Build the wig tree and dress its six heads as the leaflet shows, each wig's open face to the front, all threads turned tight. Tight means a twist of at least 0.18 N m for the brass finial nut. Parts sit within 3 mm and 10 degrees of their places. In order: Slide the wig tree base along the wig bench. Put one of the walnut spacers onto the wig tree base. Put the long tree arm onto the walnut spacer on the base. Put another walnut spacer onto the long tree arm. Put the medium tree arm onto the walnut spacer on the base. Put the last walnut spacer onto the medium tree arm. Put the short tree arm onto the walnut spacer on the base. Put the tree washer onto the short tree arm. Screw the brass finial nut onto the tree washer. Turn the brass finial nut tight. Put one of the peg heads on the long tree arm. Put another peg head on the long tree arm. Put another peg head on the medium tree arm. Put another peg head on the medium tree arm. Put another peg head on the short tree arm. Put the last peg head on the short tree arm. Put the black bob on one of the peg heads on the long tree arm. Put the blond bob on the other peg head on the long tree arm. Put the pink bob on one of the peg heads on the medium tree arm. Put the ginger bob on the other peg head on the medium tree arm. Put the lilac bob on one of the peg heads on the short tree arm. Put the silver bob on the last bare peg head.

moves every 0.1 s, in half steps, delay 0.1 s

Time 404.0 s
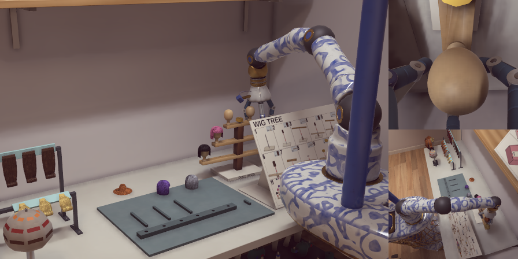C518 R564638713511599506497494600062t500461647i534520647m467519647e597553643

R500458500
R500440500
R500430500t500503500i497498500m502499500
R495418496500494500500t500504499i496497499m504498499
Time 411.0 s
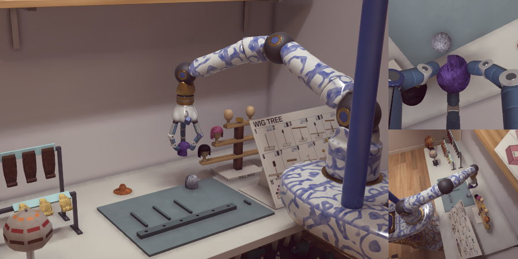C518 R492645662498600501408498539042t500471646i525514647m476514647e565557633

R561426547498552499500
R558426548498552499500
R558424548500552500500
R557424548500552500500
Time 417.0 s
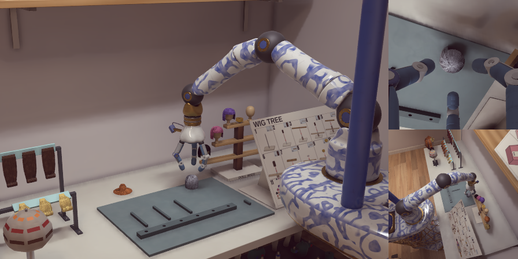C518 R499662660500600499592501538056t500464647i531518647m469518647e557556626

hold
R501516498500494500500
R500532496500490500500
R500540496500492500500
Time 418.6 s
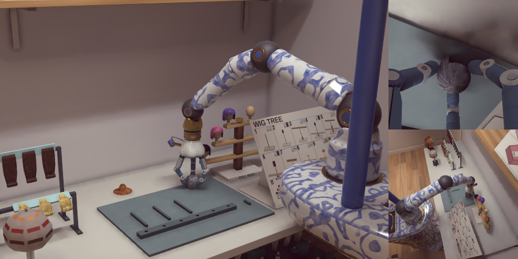C518 R499675660499600500590501544044t500470647i526515647m475514647e555563628

Rt500503499i495497498m504498498
Rt500505498i493496497m507496497
R500488500t500505498i493496497m505497497
R500468500i494497498
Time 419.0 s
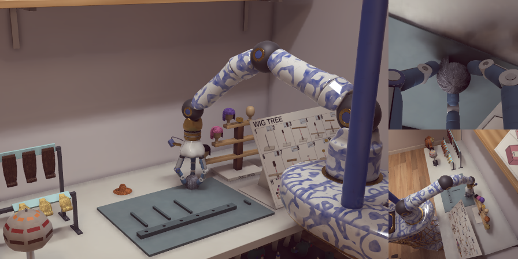C518 R499675660499600500590501544042t500471647i525515647m476514647e555563628

R500454500m506497498
R499454502
R499466502
R500484500e507496505
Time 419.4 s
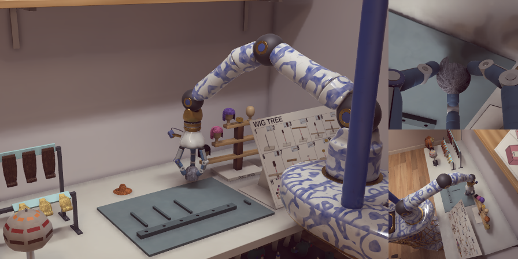C518 R498666660499600500590501544042t500471646i525515647m475514647e556557626

hold
R500500500498500499500
R500500500
hold
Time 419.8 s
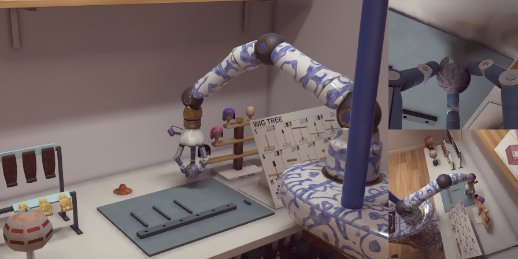C518 R498665660499600500590501544042t500471646i525515647m475514647e557557627

R504492501500490500500
R512482502500470500500
R520470503502452501500
R524462505500438500500
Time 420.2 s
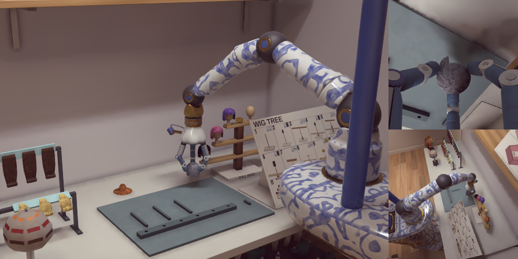C518 R500662660500600500582500557042t500471646i525515647m475514647e559556627

R526456506500432500500
R528456506499430502500
R528456505500430500500
R528456506500428500500e542476512
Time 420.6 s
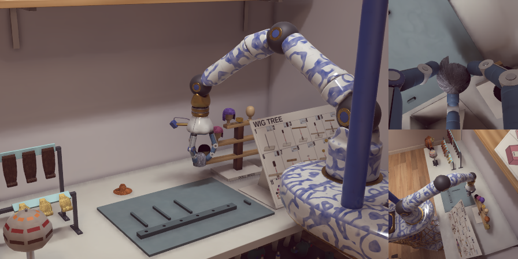C518 R506653661499600500545500590042t500471646i525515647m475514647e566549629

R528456506500430500500e544480513
R531454508500430500500
R533454509498430499500
R534450511498430499500
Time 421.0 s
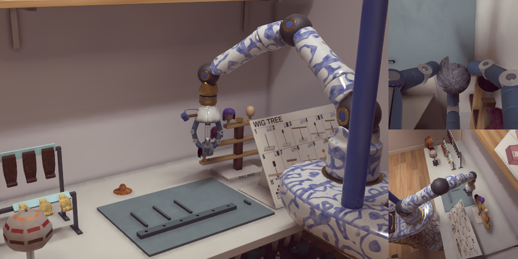C518 R511645662499600501500499600042t500471646i525515647m475514647e576543630

R537448514500430500500
R543446517500430500500
R548442521500430500500e554480504
R553438525501430498500e559482503
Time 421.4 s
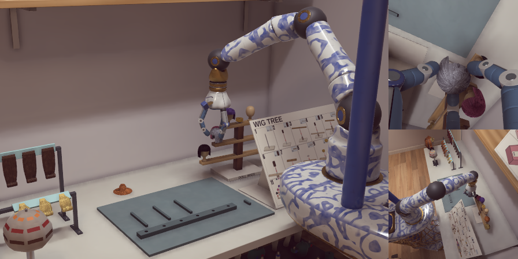C518 R521632666499600501444499583042t500471646i525515647m475514647e586538631

R558436529501430498500
R557438531500430500500
R550446532500428500500i494497498m506496498
R545454534501428498500
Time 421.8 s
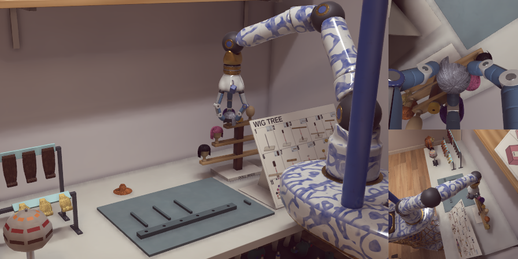C518 R533619672499600501410498544042t500471646i525515647m475514647e599534631

R536464533501430498500
R530472533501430498500e528516515
R528478534501428498500
R526484538501428498500
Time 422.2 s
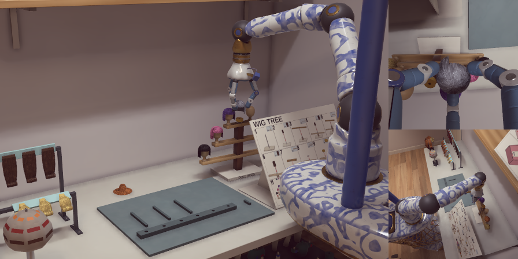C518 R540611679499600502400499493042t500471646i525515647m475514647e606535632

R526490549501430498500
R532494568500432500500
R535502580500442500500
R536508585503454499500
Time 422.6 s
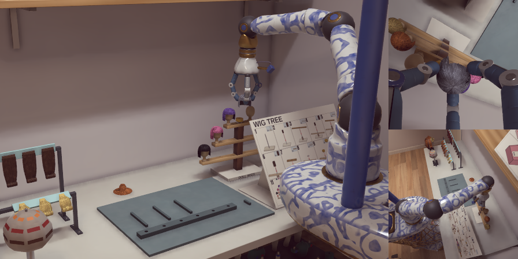C518 R547609692499600501417499445042t500471646i525515647m475514647e609541637

R529510575503466499500
R521508557503478499500
R514506535503488499500
hold
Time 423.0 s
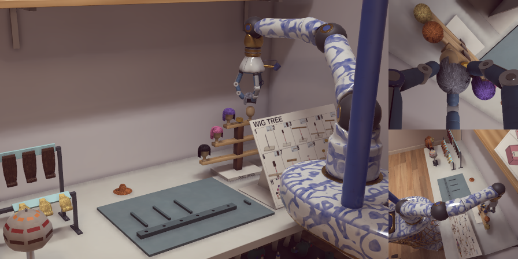C518 R552611706499600501431500428042t500471646i525515647m475514647e605551643

R499500502
hold
hold
R500500500
R500502500
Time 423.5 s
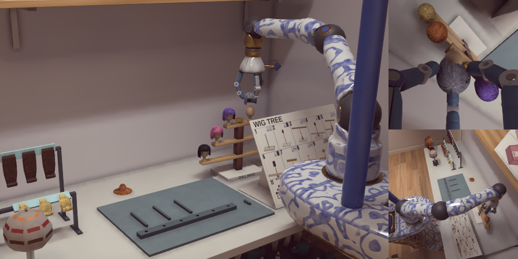C518 R553611707499600502432501427042t500471646i525515647m475514647e605552643

R500512500498500499500
R502524501496500500500
R502532501e507520509
R502532501
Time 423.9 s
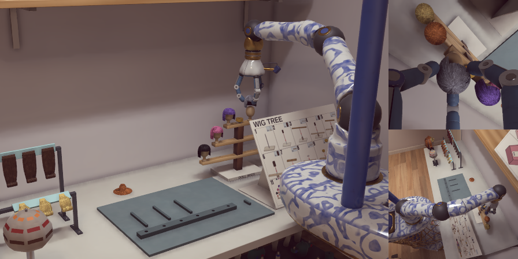C518 R553615707499600500431500427042t500471646i525515647m475514647e604553644

R500532500
R498528499
R498522499
R501516498
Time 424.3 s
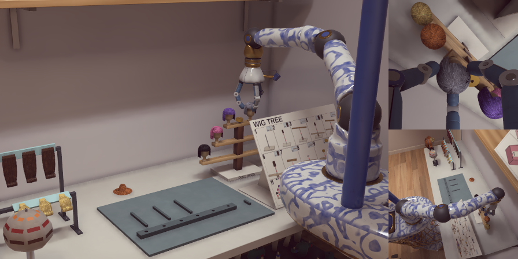C518 R553621707499600500431500427042t500471646i525515647m475514647e606556645

R501510498
hold
hold
Rt500504499i496497498m505497498
Rt500501500i499499500m502499500
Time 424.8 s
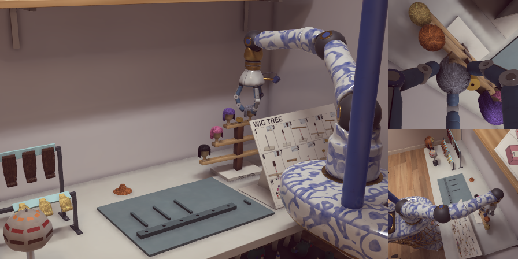C518 R553623707499600500431500427042t500471646i525515647m475514647e606557645

Rt500499500i501500500m499500500
Rt500499500i501501500m499501500
Rt500498500i502501500m498501500
Rt500497500i502502500m498501500
Rt500494500i505503500m494503500
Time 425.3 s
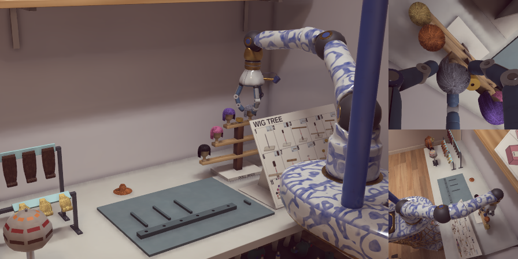C518 R553623707499600500431500427046t500469647i527516647m474515647e606557645

Rt500496500m495503500
hold
hold
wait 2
R500478500
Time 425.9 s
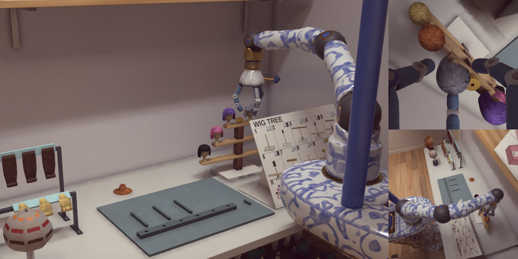C518 R553623707499600500431499427056t500464647i531518647m468517647e606557645

R503456499t500498500i502501500m499502500
R518446486500502500500t500493500i506503500m494504500
R538450468500506500500t500493500
R563464449500512500500e578446466
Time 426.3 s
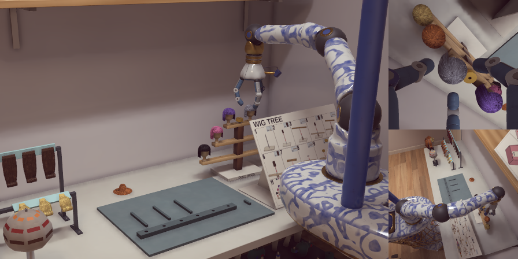C518 R554616706499600500431500428060t500462647i533519647m467519647e607553644

R578480436498516499500e592446456
R584488432498518499500e590444445
R586490428498520499500e582446437
R586490428497518501500
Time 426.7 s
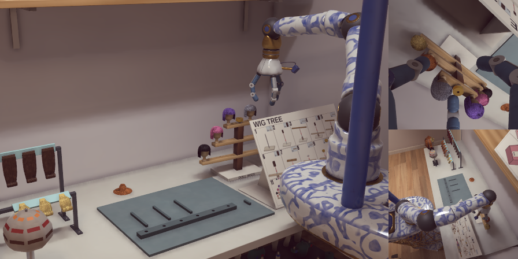C518 R569611694500600501424500435070t500457647i537521647m463521647e625540634

R588490429497518501500
R586492428498518499500
R586494428496518499500
R585496430496518500500e547466417
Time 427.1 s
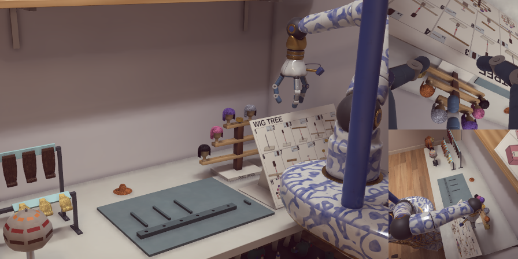C518 R588609679500600501416500446070t500457647i537521647m463521647e640529617

R582500431497518501500e543472416
R579504434498518499500e534476419
R571508439498516499500
R553508456498512499500
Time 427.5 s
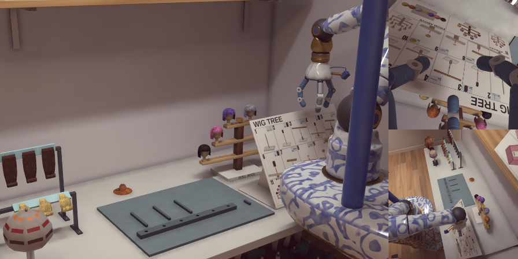C518 R605609664500600500409500458070t500457647i537521647m463521647e648522599

R538506469498508499500
R519504484
hold
hold
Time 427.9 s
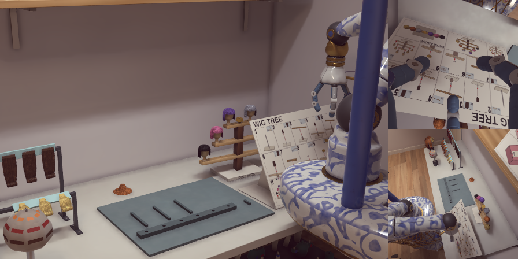C518 R614611657500600500407500464070t500457647i537521647m463521647e651520590

hold
hold
hold
hold
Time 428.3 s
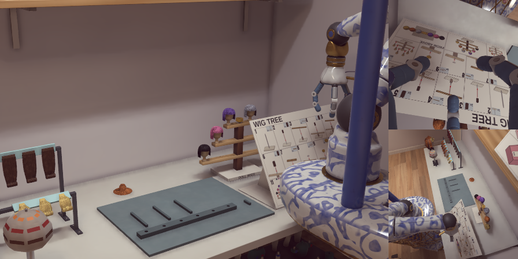C518 R614611657500600500407500463070t500457647i537521647m463521647e651520590

hold
hold
hold
hold
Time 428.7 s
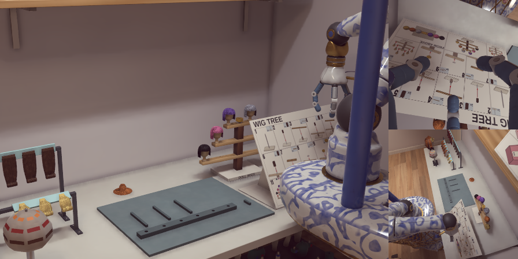C518 R614611657500600500407500463070t500457647i537521647m463521647e651520590

hold
hold
hold
hold
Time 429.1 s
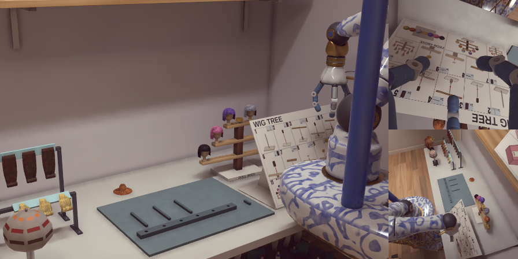C518 R614611657500600500407500463070t500457647i537521647m463521647e651520590

done
